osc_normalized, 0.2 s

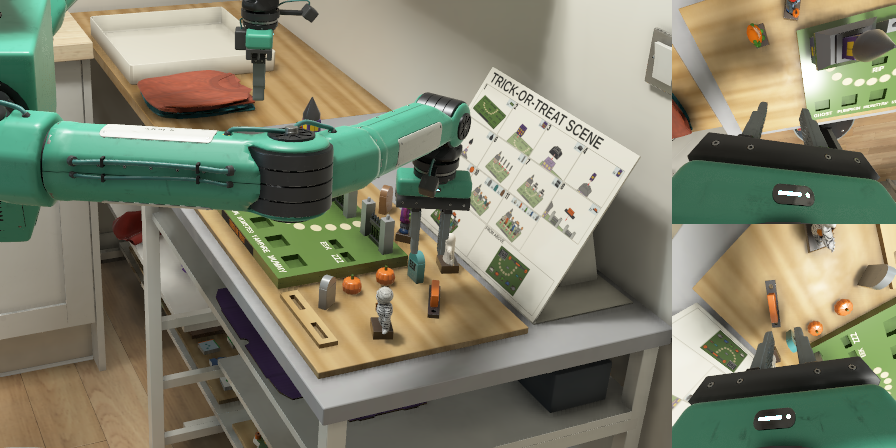R 715 -90 901, 0 0 -100, -99 17 0, 30. L 497 387 985, 0 0 -100, -13 -99 0, 48. Base. Camera 294 -1576 1709, 16 88 -45, 99 -16 5

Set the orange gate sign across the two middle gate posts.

[0.048, -0.128, -0.151, 0.004, 0.002, -0.108, 0.45, 0.000, 0.000, 0.000, 0.000, 0.000, 0.000, 0.13, 0.000, 0.000, 0.000]
